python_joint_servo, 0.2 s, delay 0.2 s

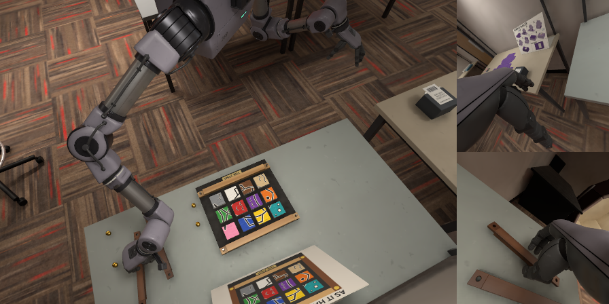R joints -44 59 84 31 -67 140, 105 -720 82, 1 0 -100, -61 -79 -1, 33, tips 15 23 124, 23 71 125, 5 71 125, -11 40 66, -27 38 60. L joints -7 20 133 9 -90 22, 410 339 276, 0 0 -100, -98 -18 0, 96, tips 15 12 123, 26 -105 124, 5 -106 125, -16 -106 122, -40 -102 103. Torso joints 612. Base. Camera 447 -632 1031, -28 41 -87, 87 50 -5
right.servo_j([-0.765, 1.036, 1.462, 0.539, -1.177, 2.444])
right.gripper.move(0.033)
right.move_thumb(0.015, 0.023, 0.124)
right.move_index(0.023, 0.071, 0.125)
right.move_middle(0.005, 0.071, 0.125)
right.move_ring(-0.011, 0.040, 0.066)
right.move_little(-0.027, 0.038, 0.060)
left.servo_j([-0.121, 0.354, 2.326, 0.155, -1.562, 0.387])
left.gripper.move(0.096)
left.move_thumb(0.015, 0.012, 0.123)
left.move_index(0.026, -0.105, 0.124)
left.move_middle(0.005, -0.106, 0.125)
left.move_ring(-0.016, -0.106, 0.122)
left.move_little(-0.040, -0.102, 0.103)
torso.move(0.612)
base.move(0.000, 0.000, 0.000)

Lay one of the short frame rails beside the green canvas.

right.servo_j([-0.594, 0.930, 1.219, 0.541, -1.179, 2.345])
right.move_index(0.022, 0.071, 0.125)
left.servo_j([-0.121, 0.353, 2.326, 0.152, -1.563, 0.385])
